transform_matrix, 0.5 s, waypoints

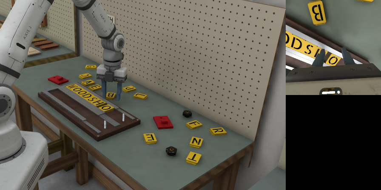R 473 -267 56, -4 0 -100, -12 -99 0, 48. Base. Camera -721 -470 651, 90 6 -43, 9 -99 6
matrix: 0.992 -0.120 -0.039 0.473 -0.120 -0.993 0.005 -0.267 -0.040 0.000 -0.999 0.056; gripper: 0.048
base: 0.000 0.000 0.000

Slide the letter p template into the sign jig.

matrix: 0.697 0.713 -0.077 0.544 0.707 -0.702 -0.087 -0.284 -0.116 0.006 -0.993 0.056
